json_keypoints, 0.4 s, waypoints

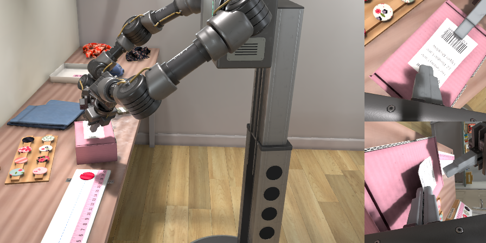R 554 -182 102, -11 90 -42, -5 42 91, 0. L 542 -76 116, 34 -46 -82, -80 -60 0, 0. Base. Camera 395 1449 809, -11 -91 -40, -99 12 2
{"right": {"points": [567.1, -290.1, 152.5, 554.3, -186.2, 93.0, 553.2, -177.8, 111.2]}, "left": {"points": [500.8, -20.7, 214.2, 533.5, -81.8, 115.7, 549.6, -69.8, 115.6]}, "base": [0.0, 0.0, 0.000]}

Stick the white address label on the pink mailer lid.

{"right": {"points": [567.1, -290.7, 149.5, 554.6, -187.2, 89.2, 553.6, -178.7, 107.4]}, "left": {"points": [501.5, -38.3, 190.1, 534.3, -99.3, 91.7, 550.5, -87.2, 91.6]}, "base": [0.1, 0.0, 0.000]}
